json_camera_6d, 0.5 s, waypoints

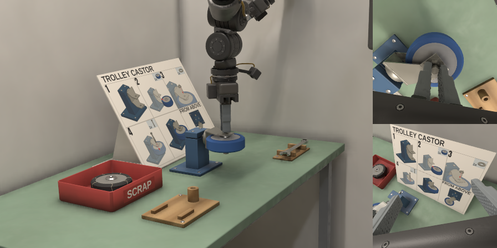R 125 -287 1688, -75 66 9, -11 -27 96, 110. L 101 7 1457, 3 97 22, 12 22 -97, 12. Base. Camera 472, -4 -97 -22
{"right": {"position": [0.125, -0.287, 1.688], "rotation": [-0.654, -0.705, -0.274, -0.114, -0.267, 0.957], "gripper": 0.110}, "left": {"position": [0.101, 0.007, 1.457], "rotation": [0.992, -0.059, 0.111, 0.121, 0.218, -0.968], "gripper": 0.012}, "base": [0.000, 0.000, 0.000]}

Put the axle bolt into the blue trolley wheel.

{"right": {"position": [0.125, -0.287, 1.689], "rotation": [-0.653, -0.706, -0.275, -0.114, -0.268, 0.957], "gripper": 0.110}, "left": {"position": [0.101, 0.008, 1.457], "rotation": [0.992, -0.059, 0.111, 0.122, 0.218, -0.968], "gripper": 0.027}, "base": [0.000, 0.000, 0.000]}
